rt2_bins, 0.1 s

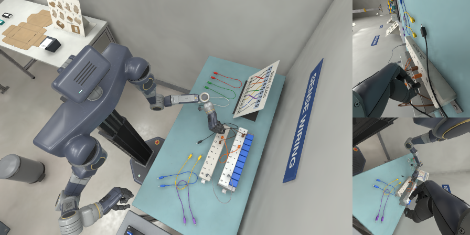R 281 -303 348, 56 10 -82, -18 98 0, 14, tips 15 26 124, 15 68 125, 6 43 74, -10 40 66, -22 39 59. L 520 265 84, 86 0 -50, 0 100 -2, 3, tips 19 -33 124, 16 -56 126, 6 -45 63, -10 -43 56, -22 -42 51. Base. Camera 574 -203 1222, -29 35 -89, 89 44 -12

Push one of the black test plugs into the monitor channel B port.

0 128 128 128 128 128 128 217 128 128 128 128 128 128 128 128 128 128 128 128 128 128 128 128 128 128 128 128 128 255 128 128 128 128 128 128 128 128 128 128 128 128 128 128 128 128 128 128
